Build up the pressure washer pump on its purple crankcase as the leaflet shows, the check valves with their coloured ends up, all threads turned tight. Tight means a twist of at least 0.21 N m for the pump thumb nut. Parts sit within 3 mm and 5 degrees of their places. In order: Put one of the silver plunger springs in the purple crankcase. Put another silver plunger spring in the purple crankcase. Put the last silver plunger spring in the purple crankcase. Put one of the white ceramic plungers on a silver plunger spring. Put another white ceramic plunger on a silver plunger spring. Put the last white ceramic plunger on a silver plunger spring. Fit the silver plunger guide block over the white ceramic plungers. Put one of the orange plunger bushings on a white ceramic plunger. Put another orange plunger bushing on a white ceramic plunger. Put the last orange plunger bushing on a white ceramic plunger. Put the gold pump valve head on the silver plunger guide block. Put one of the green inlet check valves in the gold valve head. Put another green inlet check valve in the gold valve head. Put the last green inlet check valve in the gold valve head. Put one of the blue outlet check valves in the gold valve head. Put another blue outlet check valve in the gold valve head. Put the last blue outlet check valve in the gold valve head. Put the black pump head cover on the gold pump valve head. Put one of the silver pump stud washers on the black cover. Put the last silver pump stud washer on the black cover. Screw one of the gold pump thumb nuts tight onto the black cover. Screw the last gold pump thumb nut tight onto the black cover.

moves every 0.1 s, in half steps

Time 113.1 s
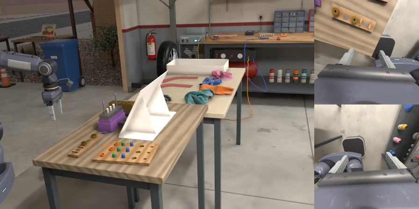C519 R355590452500600500491500400110e283557459 L375633608501600500491500400074e299558616

B491503498
B495505497
B491513493
B482525487
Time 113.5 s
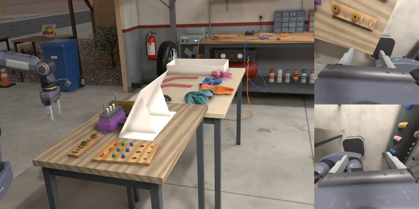C519 R352591453500600500489500401110e278557462 L374633609500600500489500401074e297558619

B474535482
B468543478
B466548476
B466548476
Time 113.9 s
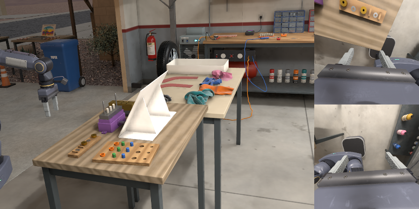C519 R335590469500600500483500401110e262557482 L366633623501600500483500401074e291558637

B468545477
B472540479
B478530484
B485520490
